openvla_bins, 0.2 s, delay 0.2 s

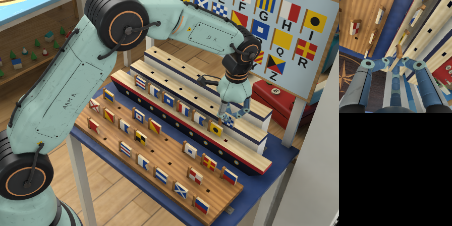R 175 8 1152, 0 69 72, 68 -52 51, 3, tips 0 -13 145, 6 4 143, -6 5 143. Base. Camera 1733, 2 -72 -69

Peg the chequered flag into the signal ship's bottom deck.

129 142 140 127 128 128 7 128 128 128 129 128 129 127 127 129 128 128 128
